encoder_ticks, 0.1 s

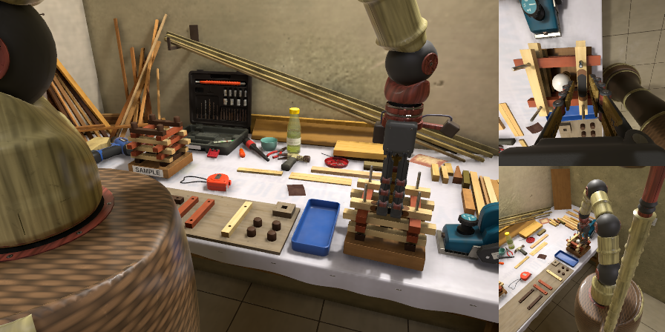R joints 61 30 33 81 0 35 -130, 324 -533 138, 0 0 -100, -93 36 0, 33. Torso joints 414. Base. Camera -325 -288 503, 92 6 -40, 5 -100 -3
2744,2390,2426,2975,2048,2444,566,33,414,0,0,2048

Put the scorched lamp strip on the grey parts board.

2744,2391,2426,2975,2048,2444,566,1,414,0,0,2048
